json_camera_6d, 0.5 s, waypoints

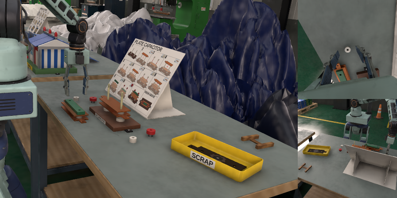R -320 -38 1454, -8 95 29, 87 -8 50, 66. Base. Camera 457, 9 -95 -29
{"arm": {"position": [-0.320, -0.038, 1.454], "rotation": [-0.495, -0.290, 0.819, 0.865, -0.077, 0.496], "gripper": 0.066}, "base": [0.000, 0.000, 0.000]}

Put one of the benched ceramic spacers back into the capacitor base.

{"arm": {"position": [-0.320, -0.027, 1.457], "rotation": [-0.495, -0.297, 0.817, 0.865, -0.076, 0.496], "gripper": 0.042}, "base": [0.000, 0.000, 0.000]}
